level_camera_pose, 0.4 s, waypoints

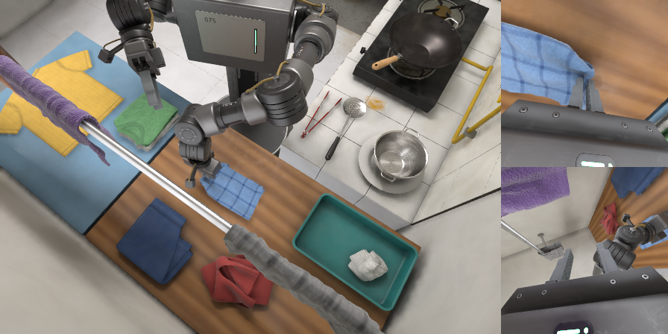R -224 578 397, 26 42 -87, -11 91 41, 45. L -156 940 360, 0 100 0, -87 0 49, 8. Base. Camera 1751, -1 93 38, 100 1 0
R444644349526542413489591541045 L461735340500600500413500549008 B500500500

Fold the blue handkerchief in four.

L461736340500600500413500549048
